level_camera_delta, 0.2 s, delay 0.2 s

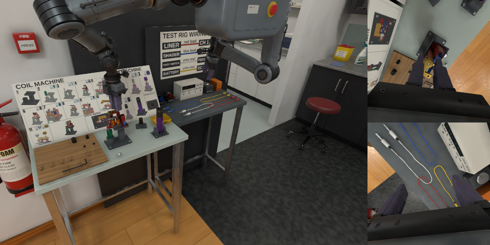R 167 425 1307, -17 98 11, -17 -14 97, 94. L -290 461 882, 0 100 0, 81 0 -58, 23. Base. Camera 1523, 2 51 86, 100 -5 0

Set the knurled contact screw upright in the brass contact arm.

R500500500 L507479484502466510506 B500500500
